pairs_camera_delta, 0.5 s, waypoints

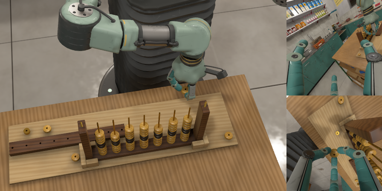R 125 -19 1227, 0 53 85, -76 55 -35, 21, tips 0 -18 146, 16 9 146, -17 10 146. L 507 -197 1155, -49 77 -40, -87 -40 29, 142, tips 0 82 147, 71 -41 147, -71 -41 147. Camera 2013, 0 -53 -85

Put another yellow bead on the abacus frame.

R: position x=-71 y=+19 z=-110 rotation rx=+0.1 ry=+0.2 rz=+0.4 grip=-15 thumb thumb_x=+0 thumb_y=+3 thumb_z=-1 index index_x=-6 index_y=-2 index_z=-2 middle middle_x=+5 middle_y=-4 middle_z=-3 | L: position x=+0 y=+0 z=+0 rotation rx=+0.0 ry=+0.0 rz=+0.0
